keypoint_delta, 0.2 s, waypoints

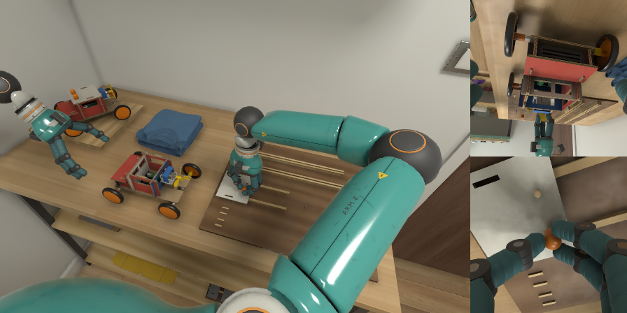R 41 572 447, 0 100 -1, 85 0 -52, 4, tips 0 -11 144, 12 10 146, -12 11 146. L -379 482 482, 57 82 -5, 9 0 100, 120, tips 0 69 145, 12 -68 146, -12 -68 146. Base. Camera 621, 2 71 71, 100 -3 0

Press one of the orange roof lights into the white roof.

R499508500503500498495500502t500508496i500494498m500495498 L500500500500500496500500505t500500500i500500500m500500500 B500500500
